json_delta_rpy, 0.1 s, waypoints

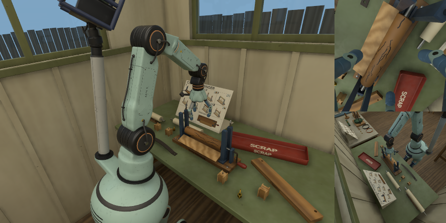R 383 21 237, 0 0 -100, 100 0 0, 95, tips 0 -55 147, 48 28 146, -48 28 147. Base. Camera -347 -580 740, 57 68 -45, 74 -67 -8

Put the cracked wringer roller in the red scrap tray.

{"arm": {"position": {"x": 5.2, "y": -34.6, "z": -69.9}, "rotation": {"roll": -0.7, "pitch": -1.4, "yaw": 0.2}, "thumb": {"thumb_x": 0.0, "thumb_y": 0.1, "thumb_z": 0.0}, "index": {"index_x": 0.7, "index_y": 0.7, "index_z": 0.7}, "middle": {"middle_x": 0.1, "middle_y": 0.0, "middle_z": 0.1}}, "base": {"forward": 0.4, "left": -0.2, "turn_left": 0.0}}
